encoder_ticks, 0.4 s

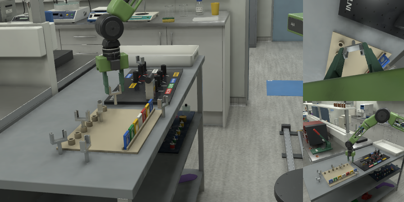R joints -14 63 77 0 40 88, 1001 228 75, 0 0 -100, -96 -27 0, 47. Torso joints 849. Base. Camera 1025 1771 546, -10 -94 -32, -99 12 -6
1893,2767,2921,2045,2504,3050,47,849,0,0,2048

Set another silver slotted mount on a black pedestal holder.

1911,2704,2956,2045,2531,3058,39,849,0,0,2048
